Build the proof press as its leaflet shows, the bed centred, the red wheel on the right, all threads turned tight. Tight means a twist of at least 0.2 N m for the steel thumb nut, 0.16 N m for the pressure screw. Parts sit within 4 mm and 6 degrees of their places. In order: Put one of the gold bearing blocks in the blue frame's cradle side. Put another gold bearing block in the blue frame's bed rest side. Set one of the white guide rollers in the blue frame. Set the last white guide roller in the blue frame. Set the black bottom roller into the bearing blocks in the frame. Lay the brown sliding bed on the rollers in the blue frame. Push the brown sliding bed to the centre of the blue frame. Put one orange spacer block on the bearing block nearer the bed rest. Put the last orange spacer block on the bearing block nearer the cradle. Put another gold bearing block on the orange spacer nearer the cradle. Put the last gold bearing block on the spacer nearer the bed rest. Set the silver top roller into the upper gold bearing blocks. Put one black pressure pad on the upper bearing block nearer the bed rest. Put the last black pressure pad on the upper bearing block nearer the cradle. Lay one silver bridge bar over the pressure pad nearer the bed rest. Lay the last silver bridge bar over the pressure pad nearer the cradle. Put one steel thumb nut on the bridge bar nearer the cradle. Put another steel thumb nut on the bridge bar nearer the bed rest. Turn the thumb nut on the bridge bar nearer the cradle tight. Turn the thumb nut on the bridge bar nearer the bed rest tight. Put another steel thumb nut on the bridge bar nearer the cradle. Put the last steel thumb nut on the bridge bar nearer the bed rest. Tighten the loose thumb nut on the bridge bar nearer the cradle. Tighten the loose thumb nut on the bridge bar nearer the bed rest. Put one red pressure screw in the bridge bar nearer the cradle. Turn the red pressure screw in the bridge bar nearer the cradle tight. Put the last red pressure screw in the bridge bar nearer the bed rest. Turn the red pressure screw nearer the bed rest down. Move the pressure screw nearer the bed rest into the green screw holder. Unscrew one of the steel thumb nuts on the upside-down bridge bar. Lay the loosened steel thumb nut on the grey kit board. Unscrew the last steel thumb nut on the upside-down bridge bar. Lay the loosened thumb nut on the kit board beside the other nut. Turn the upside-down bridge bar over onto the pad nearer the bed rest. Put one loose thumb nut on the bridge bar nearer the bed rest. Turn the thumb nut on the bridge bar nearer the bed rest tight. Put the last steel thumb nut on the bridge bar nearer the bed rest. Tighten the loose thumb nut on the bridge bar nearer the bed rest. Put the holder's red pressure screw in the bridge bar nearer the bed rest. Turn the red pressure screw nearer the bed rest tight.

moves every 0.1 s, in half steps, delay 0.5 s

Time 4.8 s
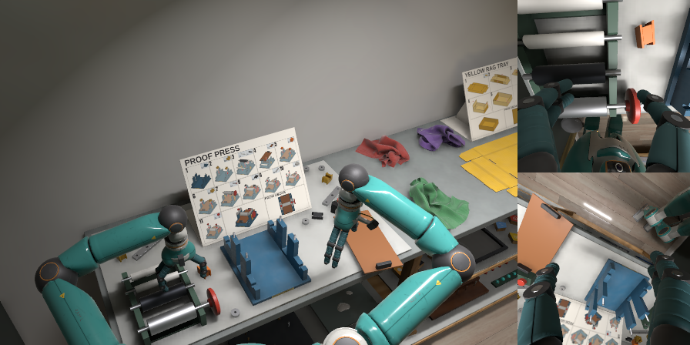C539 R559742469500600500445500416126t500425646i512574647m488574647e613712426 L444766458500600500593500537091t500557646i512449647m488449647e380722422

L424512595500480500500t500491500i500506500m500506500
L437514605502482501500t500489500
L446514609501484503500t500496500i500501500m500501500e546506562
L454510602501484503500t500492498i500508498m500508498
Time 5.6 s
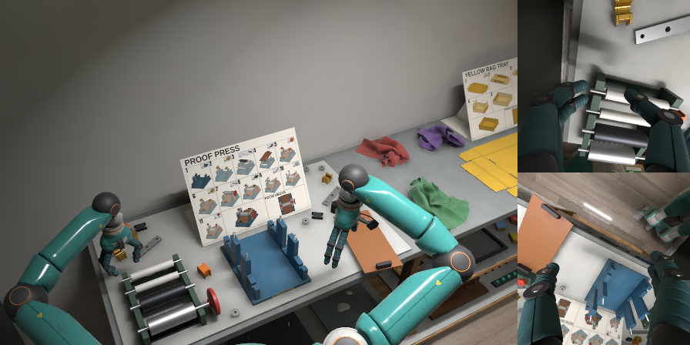C539 R559742469500600500445500416126t500425646i512574647m488574647e613712426 L399771478501600499578500563050t500537646i512470647m488470647e370727411

L496514514
hold
hold
hold
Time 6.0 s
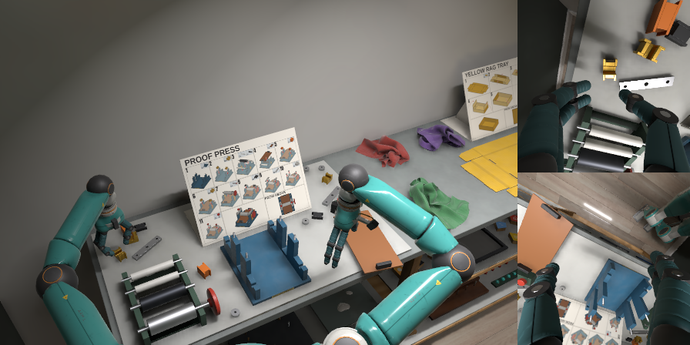C539 R559742470500600500445500416126t500425646i512574647m488574647e613712426 L389774498501600498571501571039t500530645i512474646m488474646e383728426

hold
L503526499
L504552495t500496500i500504500m500504500
L502558496t500488500i500511500m500511500
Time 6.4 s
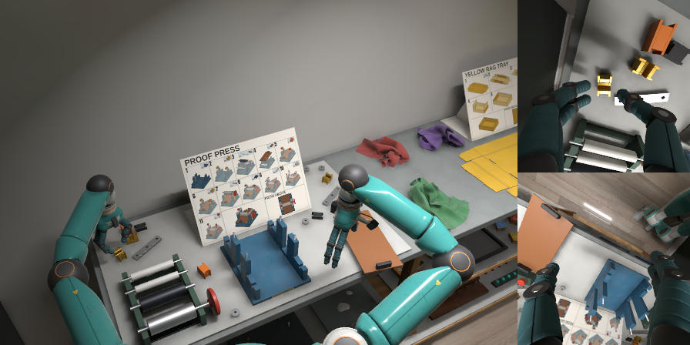C539 R559742469500600500445500416126t500425646i512574647m488574647e613712426 L387777502500600499569500572038t500528645i512473646m488473646e386729429

L501546498i500511500m500511500
L502526501t500490500i500511500m500511500
L500508500t500494498i500504499m500504499
L500500500t500484492i500511495m500511495
